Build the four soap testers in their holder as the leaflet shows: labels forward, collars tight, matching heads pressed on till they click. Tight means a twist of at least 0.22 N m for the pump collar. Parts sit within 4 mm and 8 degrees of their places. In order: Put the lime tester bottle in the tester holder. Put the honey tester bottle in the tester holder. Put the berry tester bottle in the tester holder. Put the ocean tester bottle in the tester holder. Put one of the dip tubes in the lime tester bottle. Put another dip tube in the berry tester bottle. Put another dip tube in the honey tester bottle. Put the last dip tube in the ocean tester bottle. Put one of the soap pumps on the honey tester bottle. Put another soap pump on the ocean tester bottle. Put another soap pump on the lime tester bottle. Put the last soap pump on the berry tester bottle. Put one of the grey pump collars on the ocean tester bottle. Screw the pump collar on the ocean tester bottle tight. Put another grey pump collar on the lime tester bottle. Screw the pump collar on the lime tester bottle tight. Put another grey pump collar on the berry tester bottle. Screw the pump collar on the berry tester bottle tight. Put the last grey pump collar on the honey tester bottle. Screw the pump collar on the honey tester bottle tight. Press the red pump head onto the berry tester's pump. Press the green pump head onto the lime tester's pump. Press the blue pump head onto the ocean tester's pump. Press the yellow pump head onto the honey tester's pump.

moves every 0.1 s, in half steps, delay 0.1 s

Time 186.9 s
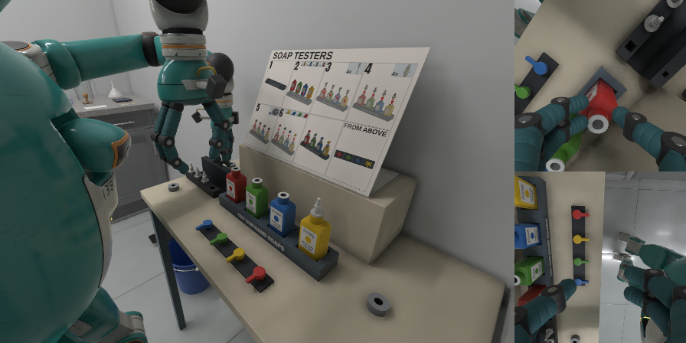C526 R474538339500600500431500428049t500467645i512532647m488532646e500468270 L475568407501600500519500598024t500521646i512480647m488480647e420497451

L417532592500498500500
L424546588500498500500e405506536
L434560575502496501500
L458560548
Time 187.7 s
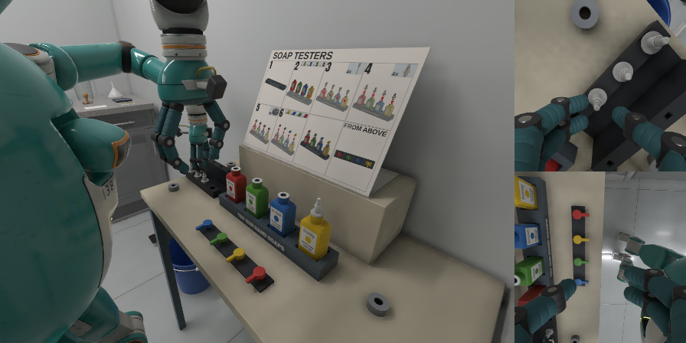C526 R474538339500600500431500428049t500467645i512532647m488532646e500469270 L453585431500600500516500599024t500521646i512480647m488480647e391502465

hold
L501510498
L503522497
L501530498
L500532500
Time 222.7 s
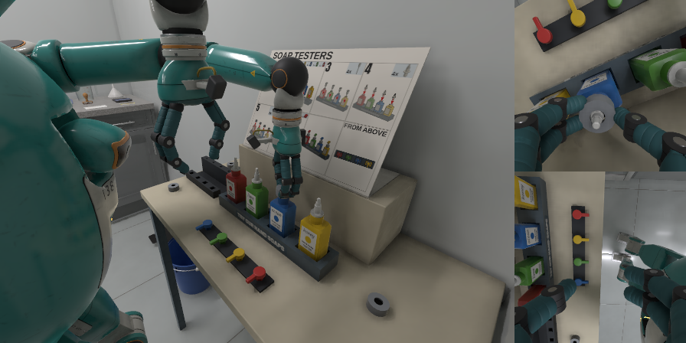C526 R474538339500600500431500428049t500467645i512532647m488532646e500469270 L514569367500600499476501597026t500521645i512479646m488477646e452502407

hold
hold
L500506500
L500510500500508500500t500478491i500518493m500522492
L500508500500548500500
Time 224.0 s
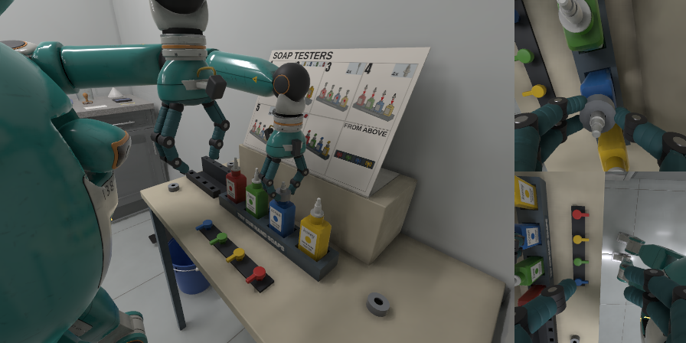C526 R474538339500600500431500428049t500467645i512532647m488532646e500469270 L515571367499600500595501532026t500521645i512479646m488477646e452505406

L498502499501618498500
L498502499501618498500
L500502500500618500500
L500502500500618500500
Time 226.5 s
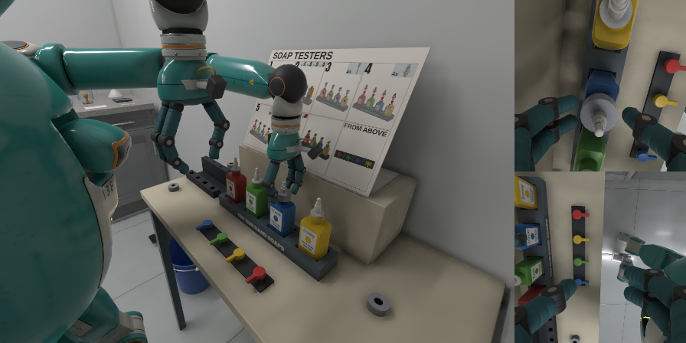C526 R474538339500600500431500428049t500467645i512532647m488532646e500469270 L514572366501600501441501419047t500533646i512469646m488468646e452508407

L501500498500382500500
L500500500500382500500
L502500501499382502500
L502500501499382502500
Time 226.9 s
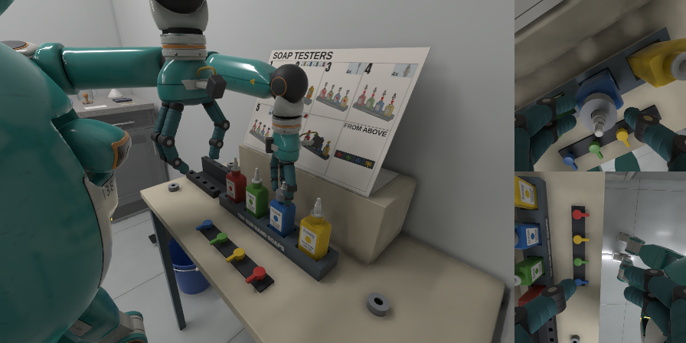C526 R474538339500600500431500428049t500467645i512532647m488532646e500469270 L514572366500600501526500403049t500533646i512468646m488467646e452507406

L502500501500382500500
L500500500502384501500
L500500500499384502500
L500500500499382502500
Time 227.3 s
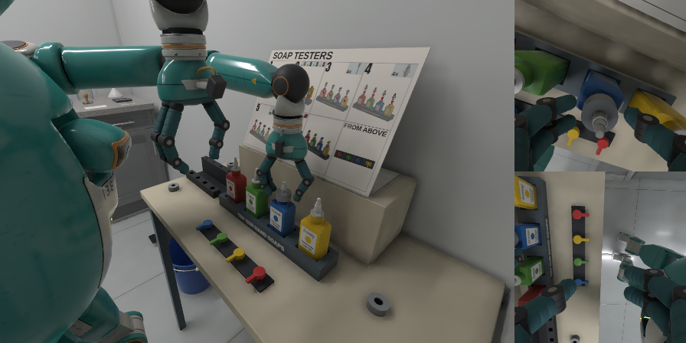C526 R474538339500600500431500428049t500467645i512532647m488532646e500469270 L515572366499600500591501460049t500533646i512468646m488467646e452506406

L500500503500382500500
L502500501500382500500
L500500500500382500500
L499500502500382500500
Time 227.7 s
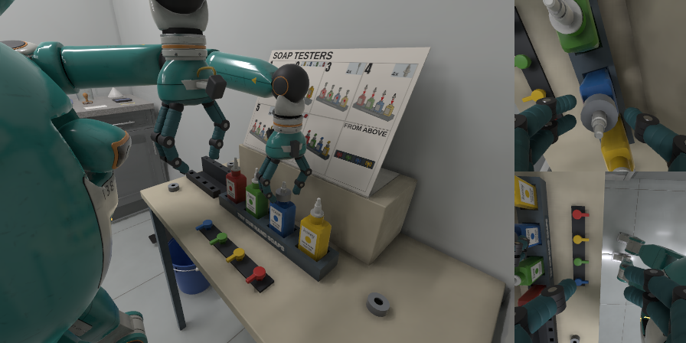C526 R474538339500600500431500428049t500467645i512532647m488532646e500469270 L515572367500600500589500546049t500533646i512468646m488467646e452505406

L499500502500382500500
L499500502499382502500
L500500500499382502500
L500500500502392501500
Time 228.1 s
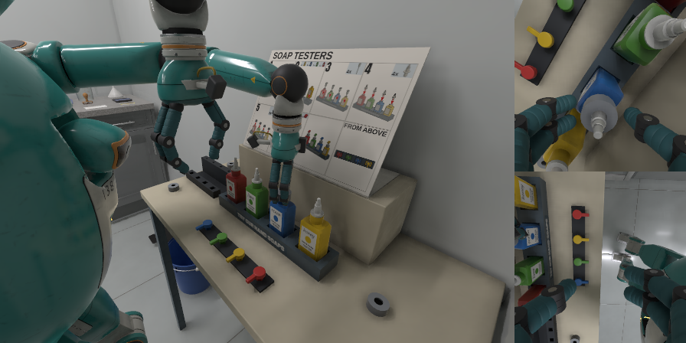C526 R474538339500600500431500428049t500467645i512532647m488532646e500469270 L515572367500600500519500598049t500533646i512468646m488467646e452504406

L498502499502432501500
hold
L500500500
hold
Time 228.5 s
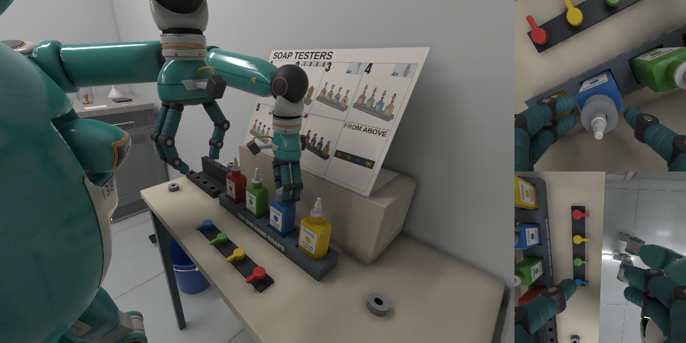C526 R474538339500600500431500428049t500467645i512532647m488532646e500469270 L514572367500600500478500598049t500533646i512468646m488467646e452503406

Lt500496500i500503500m500504500
L500498500t500495500i500504500m500505500
L502498501t500495500
Lt500495500i500504500m500505500
Lt500495500i500504500m500505500
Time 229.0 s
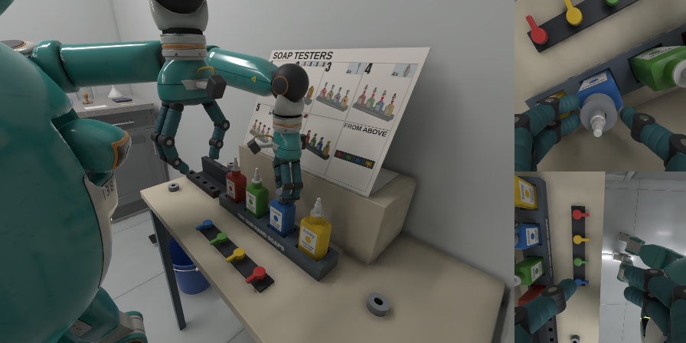C526 R474538339500600500431500428049t500467645i512532647m488532646e500469270 L515572367500600500478500598040t500529646i512471646m488472646e452503406

Lt500495500i500504500m500505500
Lt500495500i500504500m500505500
Lt500495500i500504500m500505500
L500500500500508500500t500499500i500504501m500501500
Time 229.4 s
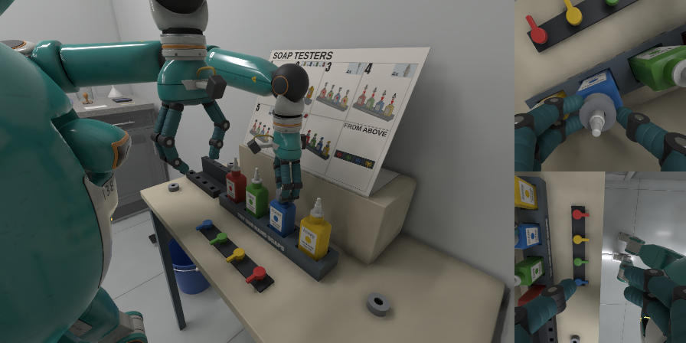C526 R474538339500600500431500428049t500467645i512532647m488532646e500469270 L515572367500600500479500598031t500524646i512475646m488477647e452503406

L500500500498548499500t500498499i500499500
L500500500498592499500t500489496i500506498m500508498
L502502501500614500500t500480492i500514495m500514495
L501502498500618500500
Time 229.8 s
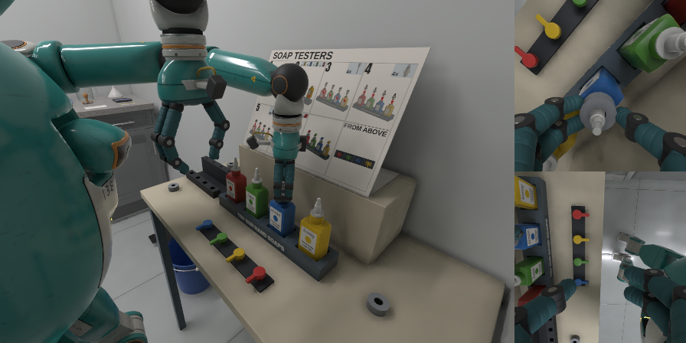C526 R474538339500600500431500428049t500467645i512532647m488532646e500469270 L515572367500600500525500597028t500522645i512475646m488478646e452504406

L501500498501618498500t500481492i500517495m500515495
L501500498501618498500t500479491i500518494m500516494
L500500500500618500500t500477490i500520493m500518494
L500500500500618500500
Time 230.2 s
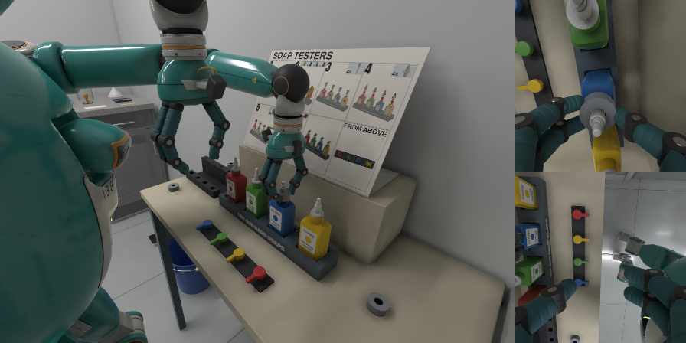C526 R474538339500600500431500428049t500467645i512532647m488532646e500469270 L515572367500600500591500541026t500521645i512476646m488479646e452505406

L501500498500618497500
L501500498500618497500
L500500500500618500500
L498500499500618500500
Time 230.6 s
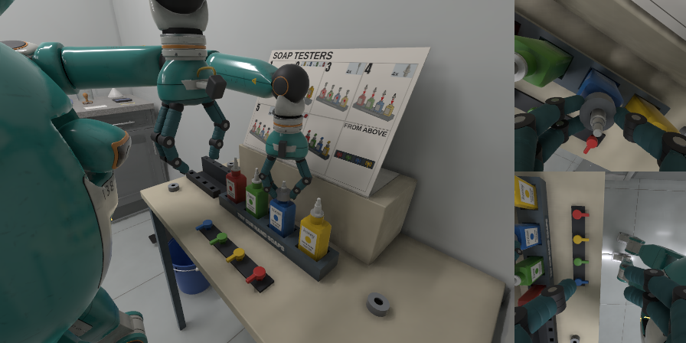C526 R474538339500600500431500428049t500467645i512532647m488532646e500469270 L515572367500600500589500454026t500521645i512476646m488479646e452506406

L498500499500618500500
L498500499500618497500
L498500499498618499500
L499500502500618500500
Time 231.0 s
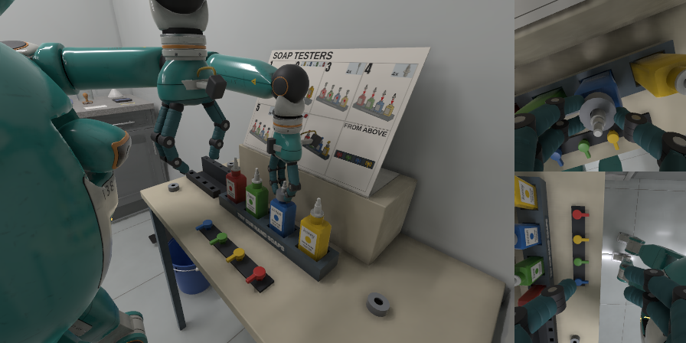C526 R474538339500600500431500428049t500467645i512532647m488532646e500469270 L515572366500600500520500402026t500521645i512476646m488479646e452507406

L500500500501618498500
L500500500500618497500
L499500502500618500500
L499500502500610500500
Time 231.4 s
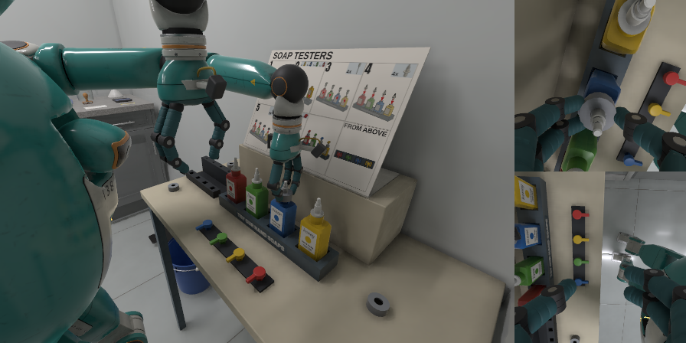C526 R474538339500600500431500428049t500467645i512532647m488532646e500469270 L515572366500600500436500423026t500521645i512476646m488480646e452508407

L500500500500568500500
L500500500500524500500t500479492i500518494m500515495
Lt500484494i500515495m500512496
hold
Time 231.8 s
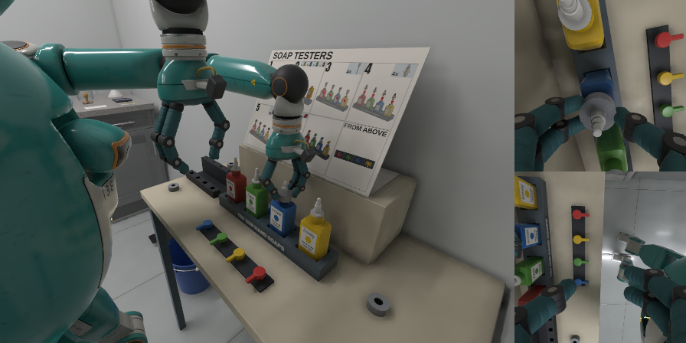C526 R474538339500600500431500428049t500467645i512532647m488532646e500469270 L514572367500600500410500456026t500521645i512476646m488479646e452508407

Lt500488496i500511497m500509498
Lt500496499i500504499m500503499
L500500500500502500500t500501500i500499500m500499500
Lt500502500i500498500m500498500
Lt500503500i500497500m500497500
L500500500500502500500t500503500i500496500m500496500
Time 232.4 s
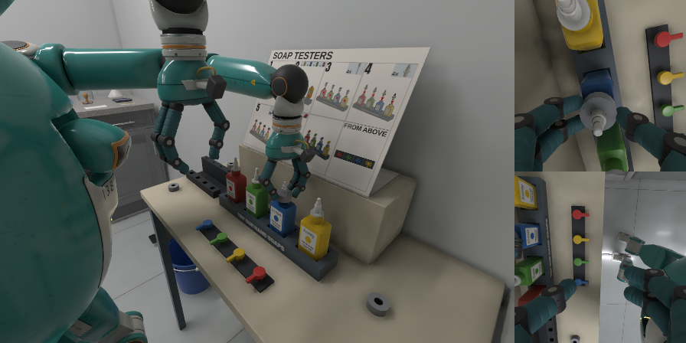C526 R474538339500600500431500428049t500467645i512532647m488532646e500469270 L514572367500600500410500456030t500523645i512474646m488478646e452508407

L500500500500494500500t500510500i500491500m500489500
L501500498500452500500i500494500m500491500
L501500498500406500500i500497500
L501500498500386500500
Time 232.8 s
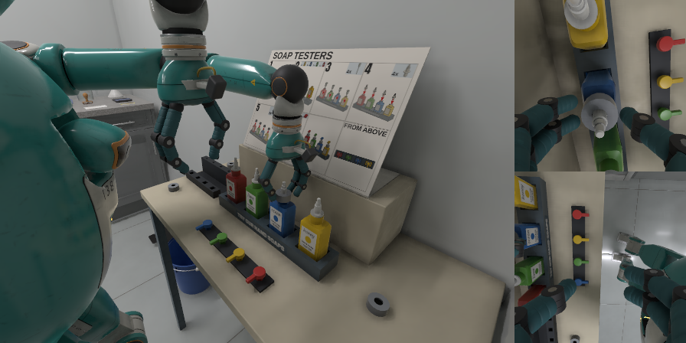C526 R474538339500600500431500428049t500467645i512532647m488532646e500469270 L515572366500600500418500443045t500531645i512468646m488470646e452508406

L500500500499384502500
L500500500499382502500
L502500501500382500500
L502500501502382501500
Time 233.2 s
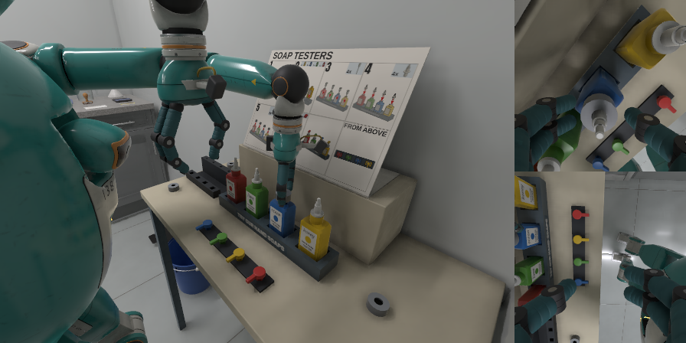C526 R474538339500600500431500428049t500467645i512532647m488532646e500469270 L515572366500600499491499400049t500534645i512468646m488467646e452507406

L502500501502382501500
L501500498500382500500
L500500500500384500500
L499500502499384502500
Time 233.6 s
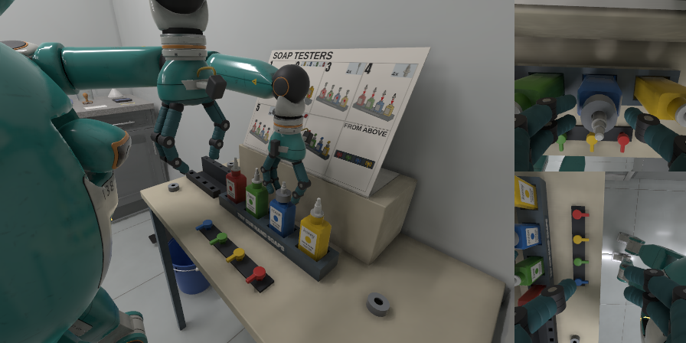C526 R474538339500600500431500428049t500467645i512532647m488532646e500469270 L515572366500600500572500431049t500534645i512468646m488467646e452507406

L502500501500382500500
L502500501500382500500
L500500500499382502500
L499500502499382502500
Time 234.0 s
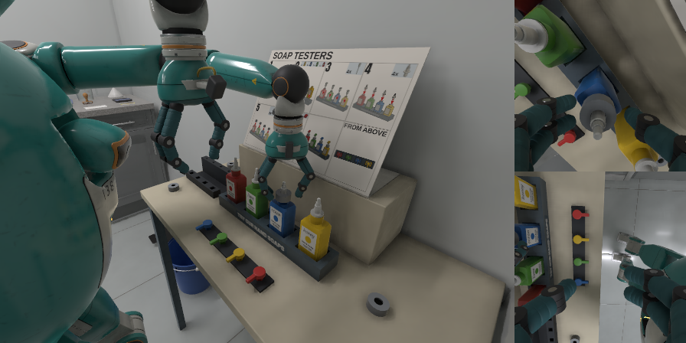C526 R474538339500600500431500428049t500467645i512532647m488532646e500469270 L515572367500600500599500512049t500534645i512468646m488467646e452506406

L499500502502382501500
L499500502502382501500
L500500500500382500500
L500500500499382502500
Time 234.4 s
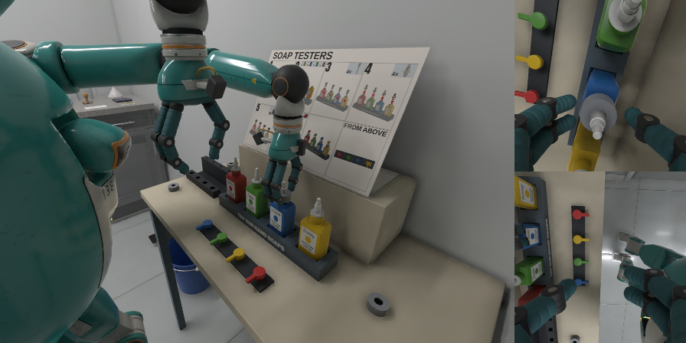C526 R474538339500600500431500428049t500467645i512532647m488532646e500469270 L515572367500600500552500585049t500534645i512468646m488467646e452505406

L500500500499392502500
L500500500500432500500
L498500499500476500500
hold
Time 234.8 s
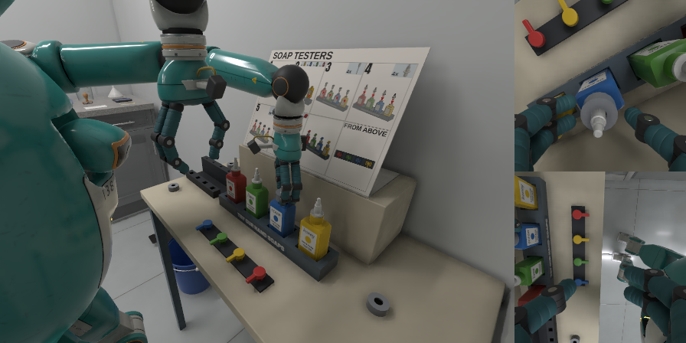C526 R474538339500600500431500428049t500467645i512532647m488532646e500469270 L515572367500600500482500598049t500534645i512468646m488467646e452504406

hold
L499500502t500496500i500504500m500504500
Lt500495500i500505500m500505500
hold
L498500499t500495500i500505500m500505500
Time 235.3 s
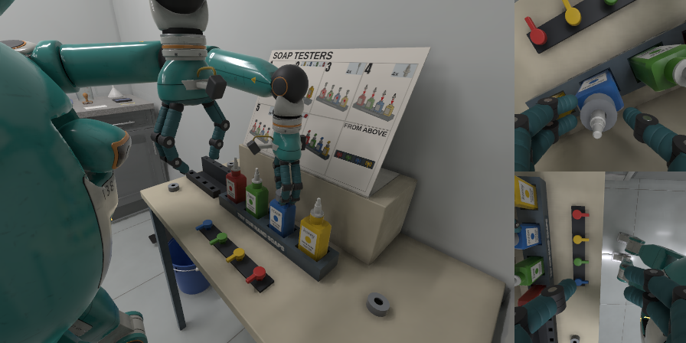C526 R474538339500600500431500428049t500467645i512532647m488532646e500469270 L515572367500600500480500598045t500531645i512470646m488470646e452504406

Lt500495500i500505500m500505500
Lt500495500m500505500
Lt500495500i500504500m500505500
L500500500500508500500t500495500i500504500m500505500
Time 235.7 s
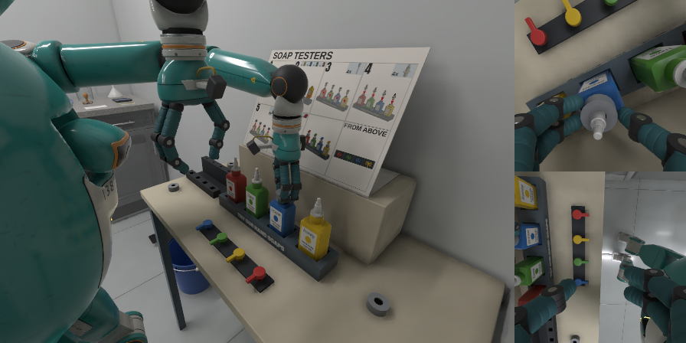C526 R474538339500600500431500428049t500467645i512532647m488532646e500469270 L514572367500600500480500598033t500526645i512475646m488475646e452504406

L500500500500548500500t500500501i500504500m500501500
L502502501500590500500t500501500i500504500m500499500
L503502500501610498500t500494498i500503499m500504499
L501502498501614498500t500483494i500509497m500512497
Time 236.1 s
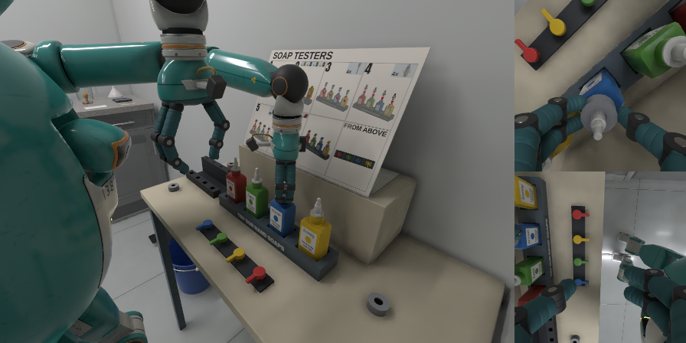C526 R474538339500600500431500428049t500467645i512532647m488532646e500469270 L515572367500600500516500599030t500525646i512478647m488476647e452504406

L501500498500614500500t500474489i500515494m500519493
L501500498500614500500t500474488i500518493m500521492
L500500500498616499500t500475489m500522492
L500500500498616499500
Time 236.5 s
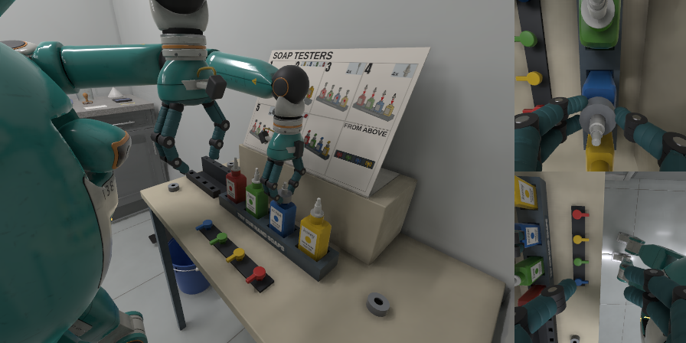C526 R474538339500600500431500428049t500467645i512532647m488532646e500469270 L515572367500600500585500552026t500521645i512480646m488477646e452505406

L500500500501614498500
L500500497501614498500
L500500497500614500500
L500500500500614500500
